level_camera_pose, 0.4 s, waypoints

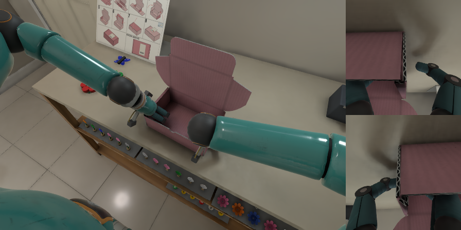R 107 544 284, 23 90 37, -84 0 54, 7, tips 0 -11 126, 12 14 129, -12 13 131. L -85 542 403, 26 90 36, -80 -1 60, 46, tips 0 33 131, 12 -31 131, -12 -31 131. Base. Camera 1320, -4 81 58, 100 4 0
R527636321523590537416500554007t500500500i500500500m500500500 L479636351526590536420499560046t500500500i500500500m500500500 B500500500

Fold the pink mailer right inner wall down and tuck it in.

R527636321523590537416500554000t500509497i500492497m500484491 L479633350526590536420499560048t500501499i500499500m500499500
